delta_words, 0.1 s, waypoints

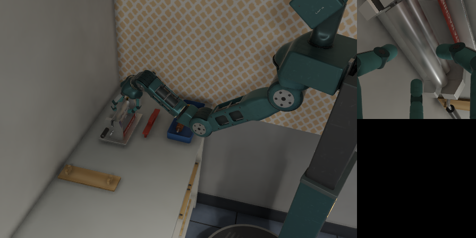R -199 898 1201, -42 90 12, 22 23 -95, 58, tips 0 -37 153, 32 19 153, -33 19 153. Base. Camera 1025, 3 62 78, 100 -5 0

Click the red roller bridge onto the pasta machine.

R right 14 up 17 near 1 tipaway 0 close 1t500499500i500500500m500500500 B500500500
